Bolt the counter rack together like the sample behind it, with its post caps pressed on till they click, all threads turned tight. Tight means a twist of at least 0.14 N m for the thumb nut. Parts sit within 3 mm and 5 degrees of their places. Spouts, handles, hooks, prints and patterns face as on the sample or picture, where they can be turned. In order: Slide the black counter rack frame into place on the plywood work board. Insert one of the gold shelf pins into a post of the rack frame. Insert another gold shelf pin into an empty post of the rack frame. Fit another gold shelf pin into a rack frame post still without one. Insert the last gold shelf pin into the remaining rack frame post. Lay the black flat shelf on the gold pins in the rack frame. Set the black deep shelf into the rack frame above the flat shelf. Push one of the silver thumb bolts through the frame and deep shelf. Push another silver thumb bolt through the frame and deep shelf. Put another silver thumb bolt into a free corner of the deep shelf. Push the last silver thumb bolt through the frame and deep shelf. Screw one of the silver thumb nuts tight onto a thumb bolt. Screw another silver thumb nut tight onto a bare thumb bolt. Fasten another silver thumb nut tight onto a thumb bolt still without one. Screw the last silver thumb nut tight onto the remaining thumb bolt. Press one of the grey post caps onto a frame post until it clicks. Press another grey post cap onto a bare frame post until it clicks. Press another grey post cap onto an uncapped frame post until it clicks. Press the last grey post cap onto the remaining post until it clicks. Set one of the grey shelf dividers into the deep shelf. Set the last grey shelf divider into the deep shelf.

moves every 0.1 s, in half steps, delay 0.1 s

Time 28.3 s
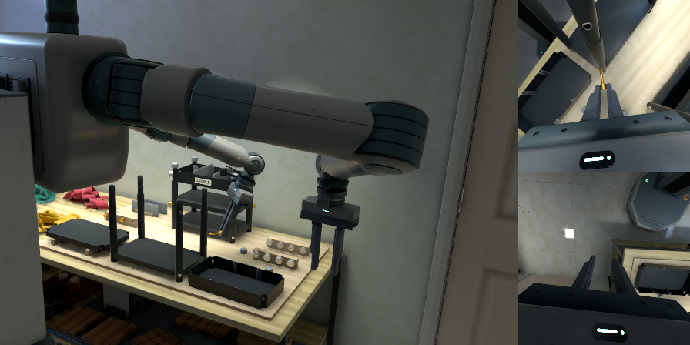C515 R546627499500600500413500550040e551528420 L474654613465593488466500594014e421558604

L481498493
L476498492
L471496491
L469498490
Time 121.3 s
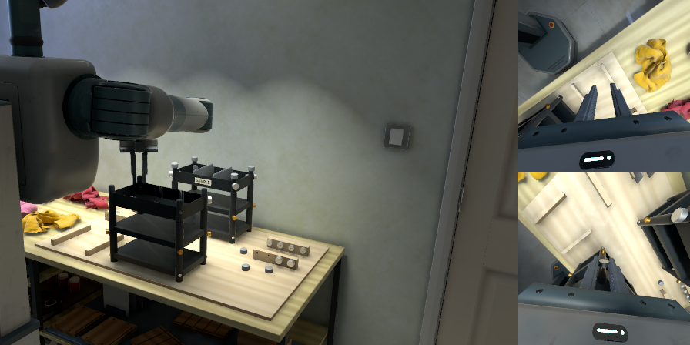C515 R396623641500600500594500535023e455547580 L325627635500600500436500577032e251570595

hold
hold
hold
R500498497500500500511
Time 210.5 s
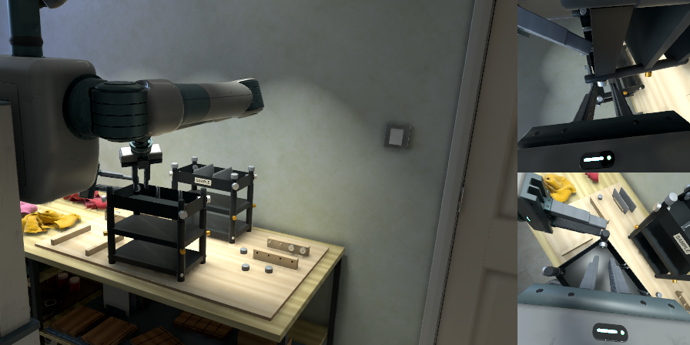C515 R404617619485587548591493541024e492531566 L390621639588524542478597490034e252587585

R633462499499506499500e580452425 L470500476450500510500
R631470511497506497500 L479500471443498508500e496406547
R629486524497508497500 L483504467440496511500e502420541
R626498532496512496500 L485504462438494512500e508428539
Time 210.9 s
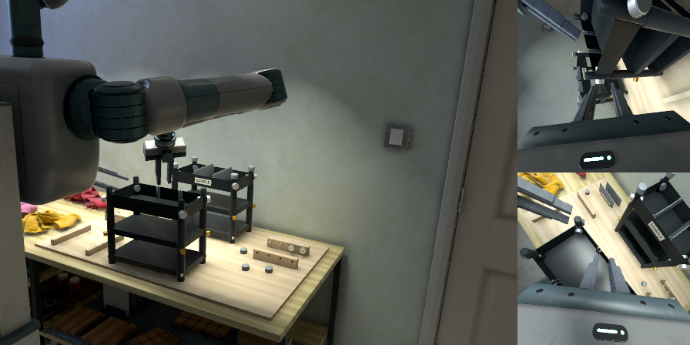C515 R426611619487587548592492538024e507522553 L384621636586540532472589464034e248568594

R628510535497514494500 L482504457438492515500e508430536
R634520538497516494500 L477500451435490518500
R644532537498520491500 L472498445432486520500
R647546535498522491500 L471492438432484523500
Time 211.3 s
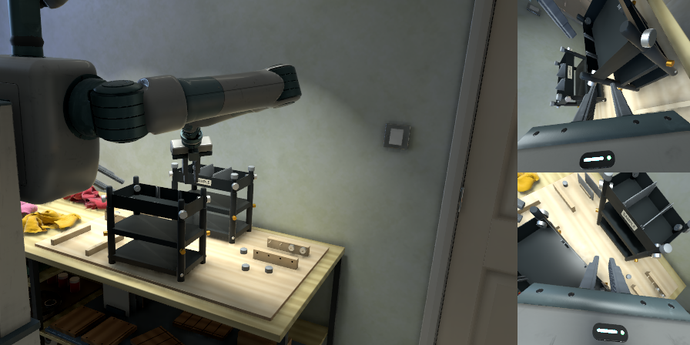C515 R448612626493588547594491531024e514520545 L381622629581556518469567433034e248555599

R647554529496524490508 L471490435432482526500
R643564522496526490500e512534486 L474488435433480528500
R641570516498526489500e507538493 L479486438436476531500e520482522
R640576509499528487500e504544496 L486486443439474534500
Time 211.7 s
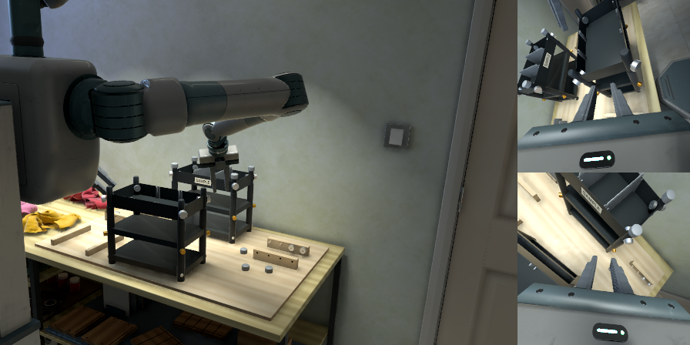C515 R474621632504590544597486518032e518526541 L376621619571570500472529409034e248548602

R637580503499528487500e504550496 L490486447441474537500
R636584496499530487500e500558500 L494490449443472541500
R634588490501530486500e499562499 L498490450445470544500
R631586484502530487500e497564500 L501488453449470545500
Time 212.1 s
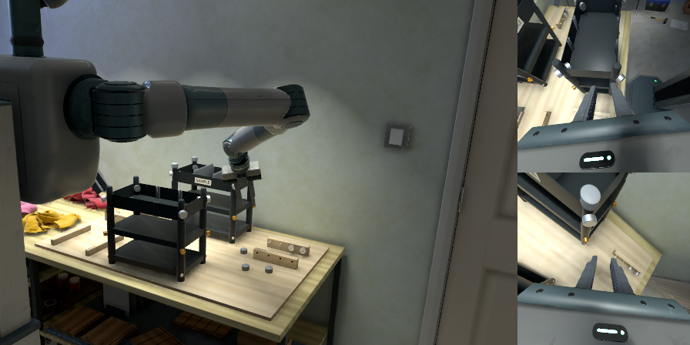C515 R498636634518589541598479502032e519534539 L374619609557580483486489402034e254546607

R627592477504530486500e494566500 L501490456454470547500
R625592471504530486500 L502492460458470549500
R622592468504532483500 L502492466462470548500
R617590465504532483500 L501494475470476538500
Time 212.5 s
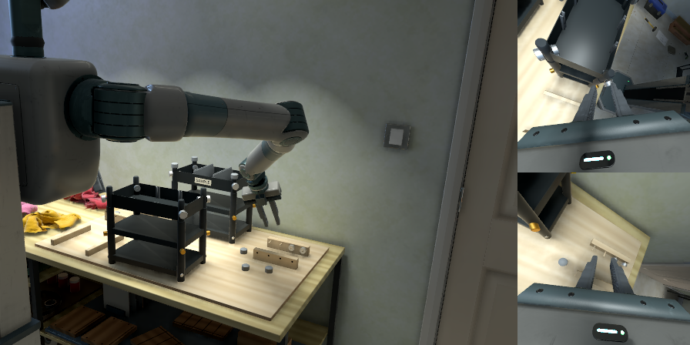C515 R522652631532587538595472484032e519545538 L374618602539586466512459409034e265545616

R602584464505530485500e477576507 L499496484480482529500
R581566470506526486500e475564511
R554546479505520488500
R528522489503512492500
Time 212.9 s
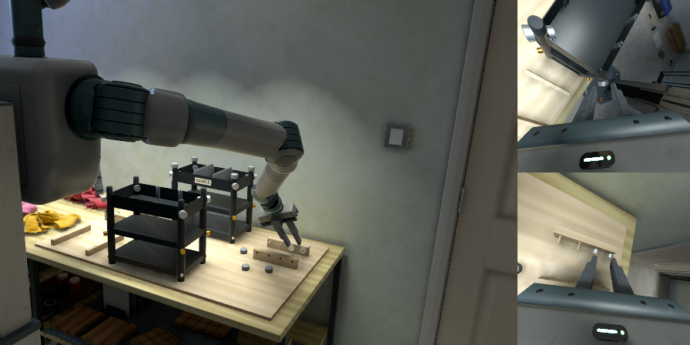C515 R541667626546583532587464466032e517557538 L374617599527586457531450419034e273544621

hold
hold
hold
hold
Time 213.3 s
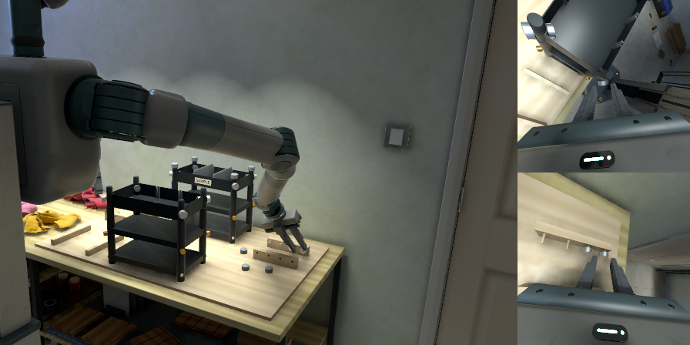C515 R545670625551580531584462461032e515560539 L374617599526586457532450419034e273544621

hold
R496498498
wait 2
R499498499
hold
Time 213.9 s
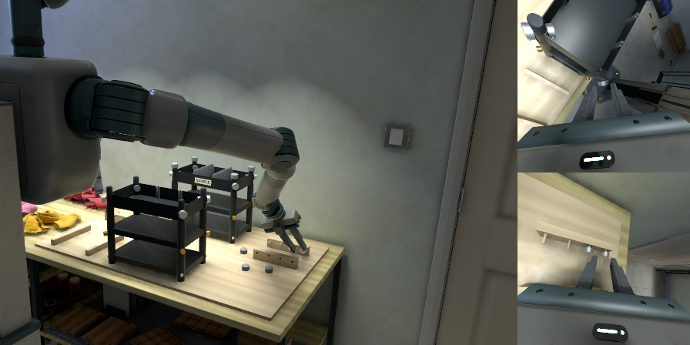C515 R544671625551580531584462461032e515560539 L374617599526586457532450419034e273544621

hold
R506508500 L503514492
R514518504 L508528485499502501500
R518526505 L510536481
R518522505 L510534481
